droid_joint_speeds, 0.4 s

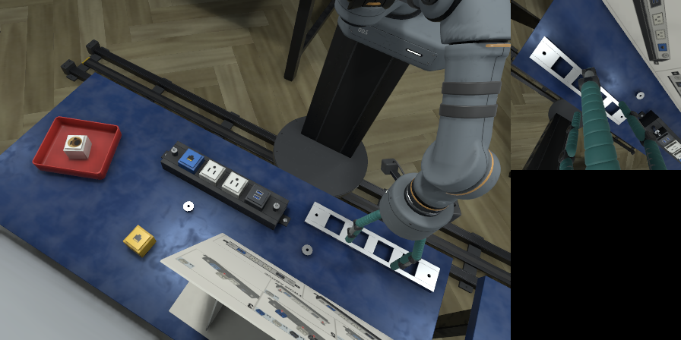R joints 17 -53 51 83 -13 50 -64, 574 216 73, 3 2 -100, 100 -6 3, 102. Torso joints 777. Camera 916 53 751, -46 -18 -87, -49 87 8

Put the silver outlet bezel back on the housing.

[-0.10, 0.10, 0.17, -0.14, -0.01, 0.07, -0.16, 0.21, 0.000]
